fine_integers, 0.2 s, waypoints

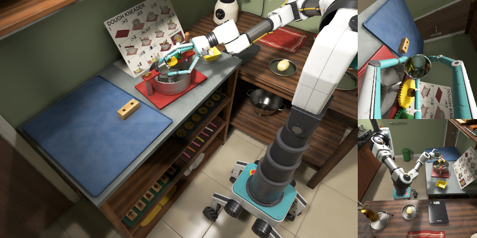R 575 73 1023, 55 74 -38, 73 -21 66, 64, tips 0 -38 199, 33 19 199, -34 20 199. Base. Camera -15 664 1677, 42 -47 -78, -78 -63 -5
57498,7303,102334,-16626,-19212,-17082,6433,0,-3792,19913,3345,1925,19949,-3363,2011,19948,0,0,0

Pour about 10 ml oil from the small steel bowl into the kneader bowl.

57357,7086,102144,-16037,-18498,-18260,4976,0,-2768,19744,1906,1179,19684,-1816,1155,19650,0,-18,0
